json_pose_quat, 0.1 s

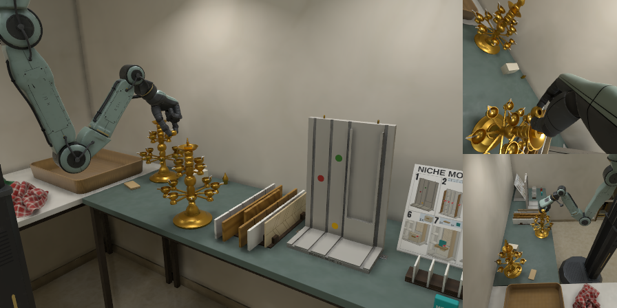R 535 -115 1167, 7 -34 -94, 98 19 0, 12, tips 20 35 148, 20 78 150, 8 54 76, -14 51 67. Base. Camera -429 -1142 1484, 76 58 -29, 60 -80 -3
{"arm": {"position": [0.535, -0.115, 1.167], "rotation": [0.137, 0.627, 0.759, -0.111], "gripper": 0.012, "thumb": [0.020, 0.035, 0.148], "index": [0.020, 0.078, 0.150], "middle": [0.008, 0.054, 0.076], "ring": [-0.014, 0.051, 0.067]}, "base": [0.000, 0.000, 0.000]}

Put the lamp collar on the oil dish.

{"arm": {"position": [0.536, -0.161, 1.175], "rotation": [0.106, 0.680, 0.718, -0.105], "gripper": 0.000, "thumb": [0.021, 0.049, 0.144], "index": [0.022, 0.064, 0.146]}}
